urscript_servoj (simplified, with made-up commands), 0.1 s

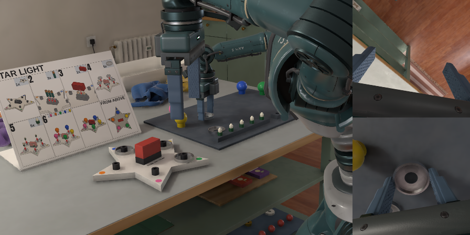R joints 50 79 -61 95 -98 80 31, 408 -472 38, 1 0 -100, -27 -96 0, 55. L joints 10 114 23 127 -50 100 -137, 269 318 329, 0 0 -100, 0 100 0, 110. Torso joints 414. Base. Camera 71 1070 562, 26 -91 -32, -96 -26 -5
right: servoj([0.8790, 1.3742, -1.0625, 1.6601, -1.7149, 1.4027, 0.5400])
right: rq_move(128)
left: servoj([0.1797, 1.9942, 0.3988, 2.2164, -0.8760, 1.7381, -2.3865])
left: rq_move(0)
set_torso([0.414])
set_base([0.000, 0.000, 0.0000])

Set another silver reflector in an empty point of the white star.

right: servoj([0.9354, 1.3953, -1.0162, 1.7312, -1.6966, 1.4888, 0.5906])
right: rq_move(151)
set_base([0.000, 0.000, 0.0002])
